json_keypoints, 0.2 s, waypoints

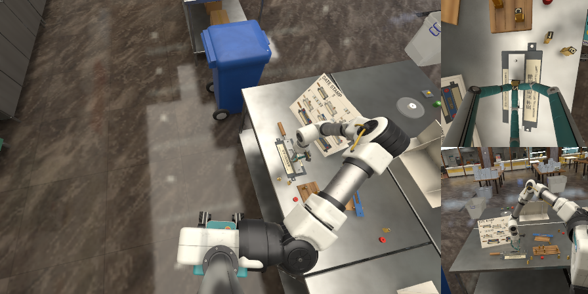R 486 -435 922, 1 -18 -98, 26 95 -18, 8, tips 0 -12 199, 12 9 199, -3 3 199. Base. Camera 38 -7 1996, 42 2 -91, 4 -100 -1
{"arm": {"points": [484.9, -413.1, 1039.5, 482.4, -448.6, 924.0, 489.6, -421.7, 919.1], "thumb": [0.0, -12.1, 199.1], "index": [12.4, 8.6, 199.0], "middle": [-3.4, 2.8, 198.7]}, "base": [0.0, 0.0, 0.000]}

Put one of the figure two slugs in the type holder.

{"arm": {"points": [482.9, -412.6, 1034.5, 483.7, -444.4, 918.4, 488.7, -425.3, 914.9], "thumb": [0.0, -4.6, 197.1], "index": [1.6, 0.3, 194.3], "middle": [3.6, -0.5, 195.6]}, "base": [-0.1, 0.0, 0.000]}
